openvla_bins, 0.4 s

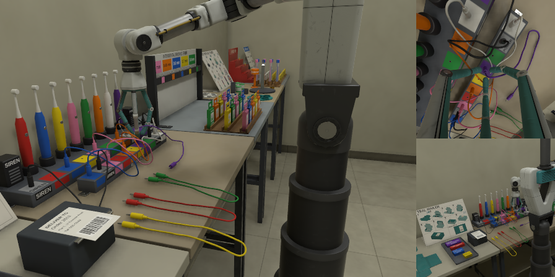R -236 -18 1075, 1 95 31, 95 8 -29, 22, tips 0 -18 199, 15 9 199, -15 9 199. Base. Camera 391, -1 -95 -31

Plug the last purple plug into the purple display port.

128 79 112 122 156 139 32 128 128 128 128 128 128 128 128 128 128 128 128
